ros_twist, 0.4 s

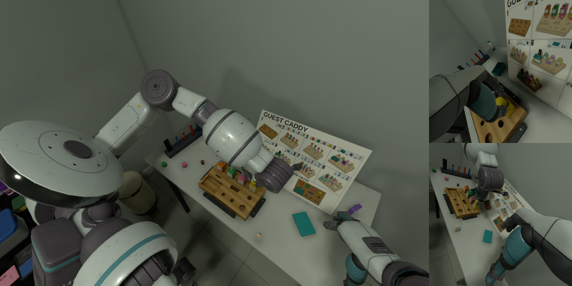R 453 -566 1064, 0 1 -100, 83 56 0, 119, tips 21 -14 152, 30 130 154, 6 130 155. L 589 -245 903, -1 0 -100, -38 -92 0, 18, tips 22 -39 152, 33 -76 155, 8 -78 154. Camera 221 -454 1634, 45 50 -74, 63 -76 -13

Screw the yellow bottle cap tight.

right_twist: {linear: {x: 0.000, y: 0.000, z: 0.000}, angular: {x: 0.00, y: 0.00, z: 0.00}}
right_gripper: {position: 0.119}
right_thumb: {thumb_x: 0.000, thumb_y: 0.000, thumb_z: 0.000}
right_index: {index_x: 0.000, index_y: 0.000, index_z: 0.000}
right_middle: {middle_x: 0.000, middle_y: 0.000, middle_z: 0.000}
left_twist: {linear: {x: 0.001, y: -0.001, z: -0.001}, angular: {x: -0.02, y: -0.01, z: -1.81}}
left_gripper: {position: 0.003}
left_thumb: {thumb_x: 0.001, thumb_y: -0.005, thumb_z: 0.000}
left_index: {index_x: 0.000, index_y: 0.004, index_z: -0.002}
left_middle: {middle_x: 0.001, middle_y: 0.005, middle_z: 0.000}
